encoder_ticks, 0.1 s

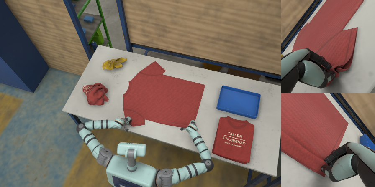R joints 69 73 -54 100 78 -72 69, 618 -296 854, 0 -1 -100, 100 0 0, 0, tips 15 39 101, 18 50 105, 5 46 104. L joints 64 81 -54 133 73 -78 87, 485 220 855, 0 0 -100, -98 18 0, 0, tips 16 -40 101, 18 -50 105, 3 -44 103. Torso joints 157. Base. Camera -256 -359 2877, 45 25 -86, 34 -93 -9
2836,2876,1429,3180,2938,1224,2830,0,15,39,101,18,50,105,5,46,104,2782,2969,1428,3556,2881,1155,3040,0,16,-40,101,18,-50,105,3,-44,103,157,0,0,2048

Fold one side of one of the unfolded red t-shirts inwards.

2844,2891,1434,3199,2956,1209,2838,0,19,67,83,16,23,91,4,36,98,2795,2985,1436,3573,2907,1144,3047,0,19,-66,83,16,-24,92,4,-37,99,157,0,0,2048
